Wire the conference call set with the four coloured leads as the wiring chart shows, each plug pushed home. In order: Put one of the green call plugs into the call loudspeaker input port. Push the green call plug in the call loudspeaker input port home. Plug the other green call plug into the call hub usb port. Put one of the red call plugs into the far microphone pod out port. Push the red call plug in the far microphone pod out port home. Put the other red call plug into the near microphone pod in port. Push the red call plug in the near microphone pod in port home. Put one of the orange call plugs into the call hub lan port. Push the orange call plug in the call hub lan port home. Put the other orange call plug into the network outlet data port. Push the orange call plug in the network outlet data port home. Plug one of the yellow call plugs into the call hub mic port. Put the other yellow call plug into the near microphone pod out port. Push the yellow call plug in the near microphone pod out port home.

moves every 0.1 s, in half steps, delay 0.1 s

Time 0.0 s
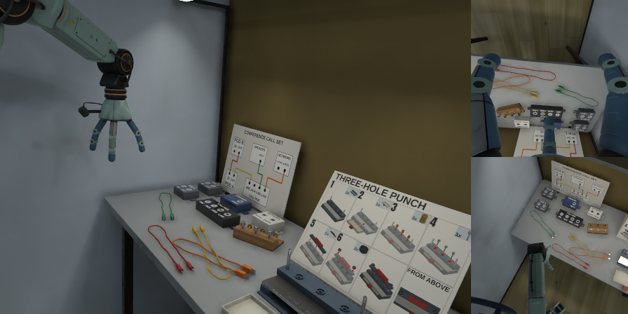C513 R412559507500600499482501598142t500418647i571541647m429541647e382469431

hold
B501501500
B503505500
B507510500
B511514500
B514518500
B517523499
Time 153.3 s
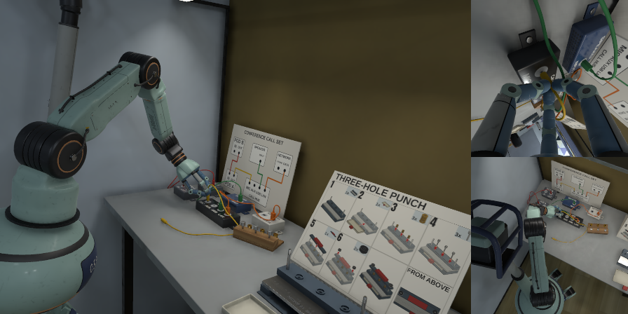C513 R475613581568571485573431502003t500493644i508508646m491504645e422501536

R501518498t500509495i483486488m517491490
Rt500505498i488489492m512494494
Rt500501500i494492496m507497497
Rt500499500i495492496m505498497
hold
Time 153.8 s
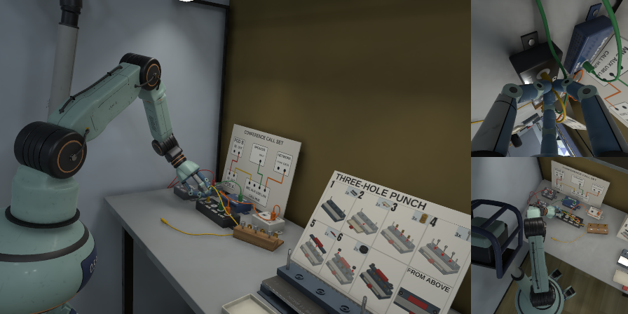C513 R475614581568571484572431502004t500494644i509510647m490505645e422502537

Ri493492496m506497497
R500506500t500499501i495493497m505497498
R500498500t500494502i500496498m501500500
R501496498t500490503i505499500m496503501
Rt500490502i507500500m494504501
Ri507501500m494505501
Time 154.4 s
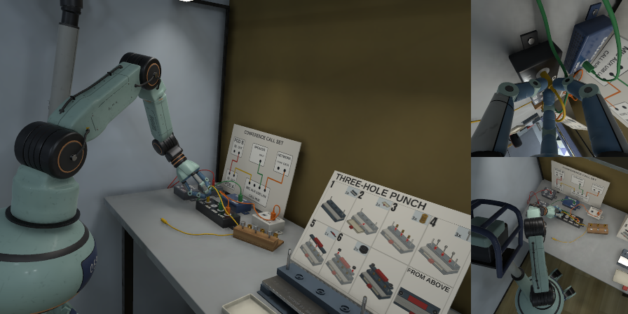C513 R475614580568572484573431502014t500485646i512508646m487507646e422501537

Rm496502500
Ri502501500m499501500
hold
R496494502t500497500i502501500m498501500
R484476506502496501500
R471454506504496505500
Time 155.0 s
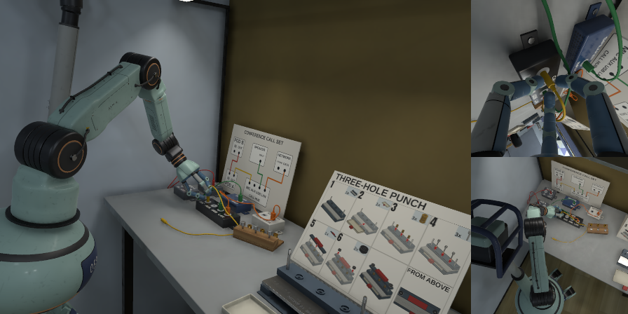C513 R474612581568572485573432503023t500481646i517510646m483510646e421499536

R467438505504502518500
R468434504505508531500
R475444494504512535500
R481462482503512537500
R485484472500512537500
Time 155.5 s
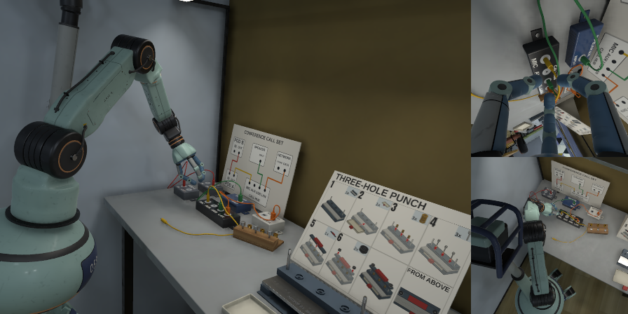C513 R465598581550585485586449496026t500479646i518510646m482510646e420486525

R490502463500512537500
R492510463500510537500
R492512463503512537500
R492512463504512535500
R492512463506512536500
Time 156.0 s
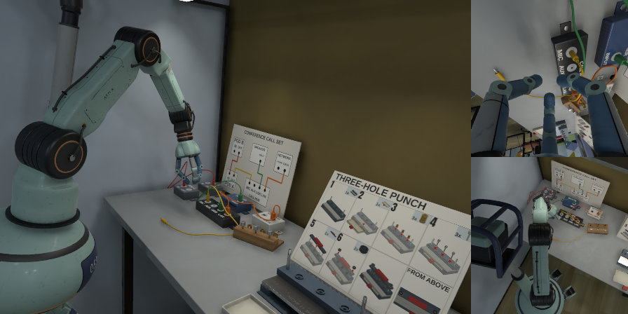C513 R462598572521596483596477487026t500479646i518510646m482510646e425484519

R494510464509512536500
R494510464511512533500
R494510464514514532500
R494512464514516532500
R492512463515516530500
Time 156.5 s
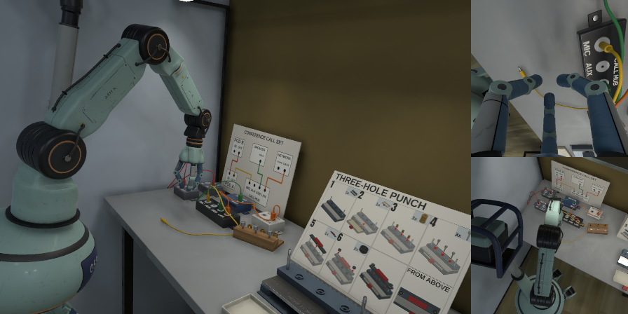C513 R459601562488599492596510475026t500479646i518510646m482510646e433482511

R492512463516518529500
R492512463517520527500
R492512463517520524500
R491512461518522523500
R491512461519524521500
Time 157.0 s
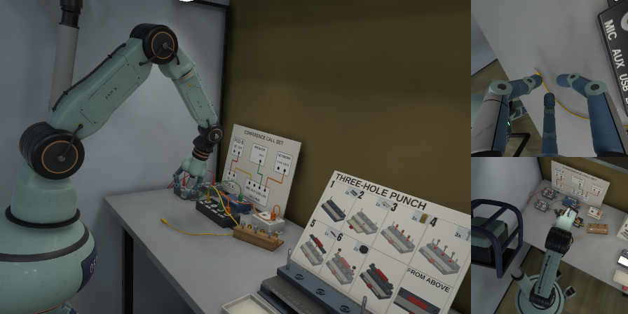C513 R455605552461591514582541461026t500479646i518510646m482510646e442482501

R490514459518526520500
R489514457516526519500
R489514457516528516500
R487518456514532515500
R485526460512532514500
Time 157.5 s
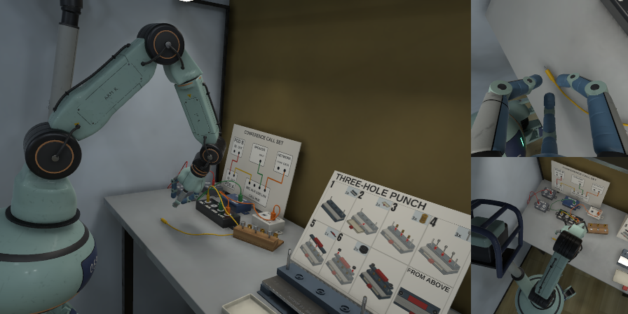C513 R452608542453580537564560452026t500479646i518510646m482510646e446482493

R483534466511530513500
R486542482509522511500
R488542499507514507500
R495524504
R499508502
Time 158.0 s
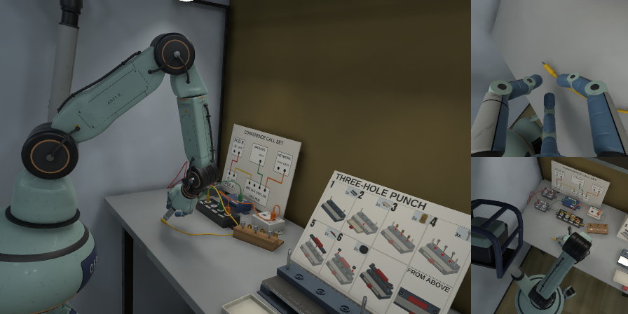C513 R449617536456571555545570445026t500479646i518510646m482510646e455489490

hold
hold
R494502505
R488504513
R483506520500502500500
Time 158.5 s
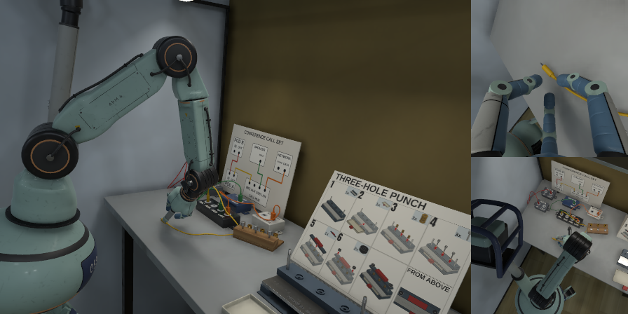C513 R448618537456571555544571445026t500479646i518510646m482510646e456490490

R479508522
R478512524
R481514523500502500500
R487522515
R491528509
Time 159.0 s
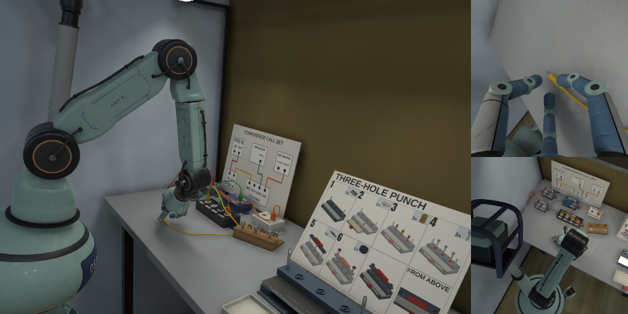C513 R442621543457571556543570444026t500479646i518510646m482510646e455492496

R498526503
R500518500
R500508500
Rm500502501
R499504502i500502501
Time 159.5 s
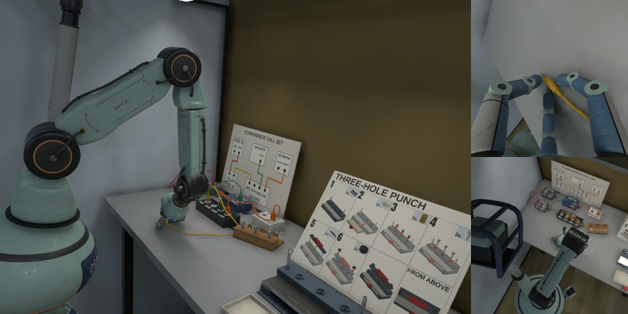C513 R442626544457571556543570444024t500479646i518508646m482508646e457496498

Rm500504501
Rt500505500i496500501m504501501
R499504502t500503500i498501500m502502500
R499506502t500507497i491497496m509497496
R500508500t500513494i483492491m517493491
R500506500t500517491i479490487m521490487
R500502500t500512494i482492490m518492490
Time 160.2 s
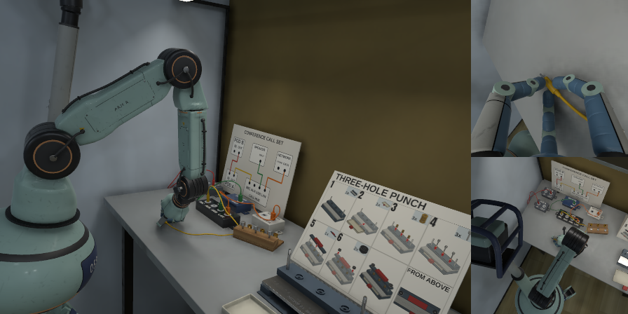C513 R442627544457571556543570444006t500490642i511504643m489503643e458497498

hold
Rt500506497
Rm517495490
hold
Ri483496490
hold
R499498502
R499494502
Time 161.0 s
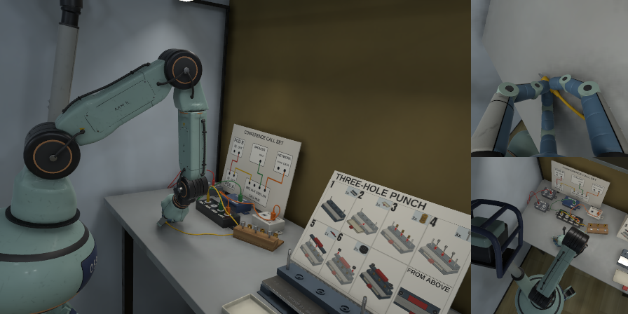C513 R442627544457571556543571444002t500493642i510502643m490502643e458497498

R500488500501500498500m518495489
R500484500t500505497i483496490
R498480503501498498500
R494476508502492497500m518496489
R491474516500484493500i482497490
